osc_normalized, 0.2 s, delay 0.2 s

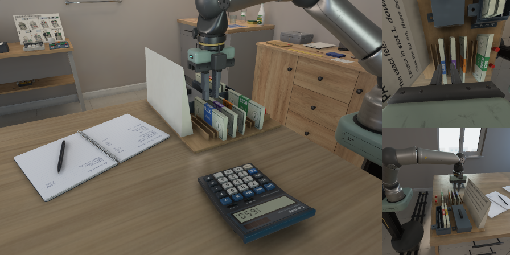R 597 -166 103, 0 0 -100, -100 -3 0, 19. Base. Camera 913 376 350, -37 -79 -49, -90 44 -1

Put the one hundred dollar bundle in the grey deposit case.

[0.001, 0.004, -0.008, 0.000, 0.000, 0.000, 0.65, 0.000, 0.000, 0.000]
